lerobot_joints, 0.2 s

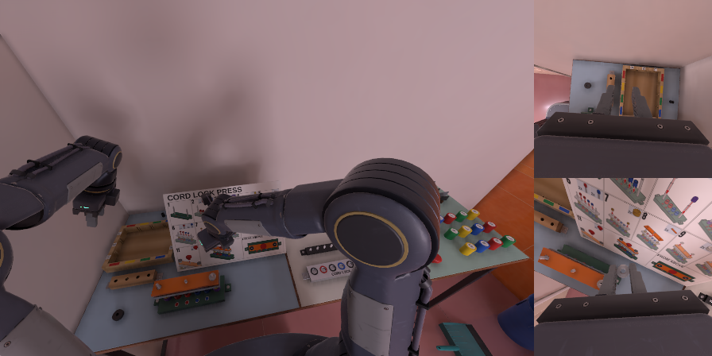R joints -57 33 -17 106 -17 35 23, 415 73 197, 32 18 -93, 50 -87 0, 21. L joints -20 21 -28 82 -40 77 93, 481 397 305, 0 47 -88, 100 0 0, 30. Torso joints 494. Base. Camera 56 -14 736, 76 -14 -64, -18 -98 0
{"right_j1.pos": -56.6, "right_j2.pos": 33.2, "right_j3.pos": -17.0, "right_j4.pos": 105.8, "right_j5.pos": -17.3, "right_j6.pos": 35.3, "right_j7.pos": 23.2, "right_grip.pos": 19, "left_j1.pos": -19.9, "left_j2.pos": 21.2, "left_j3.pos": -27.7, "left_j4.pos": 82.0, "left_j5.pos": -39.6, "left_j6.pos": 76.6, "left_j7.pos": 92.8, "left_grip.pos": 27, "t1.pos": 493.6, "forward.pos": 0.0, "left.pos": 0.0, "turn_left.pos": 0.0}

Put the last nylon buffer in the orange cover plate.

{"right_j1.pos": -63.3, "right_j2.pos": 38.5, "right_j3.pos": -17.7, "right_j4.pos": 99.7, "right_j5.pos": -14.4, "right_j6.pos": 38.2, "right_j7.pos": 27.4, "right_grip.pos": 0, "left_j1.pos": -19.9, "left_j2.pos": 21.2, "left_j3.pos": -27.7, "left_j4.pos": 81.9, "left_j5.pos": -39.5, "left_j6.pos": 76.7, "left_j7.pos": 92.7, "left_grip.pos": 27, "t1.pos": 493.1, "forward.pos": 0.0, "left.pos": 0.0, "turn_left.pos": 0.0}
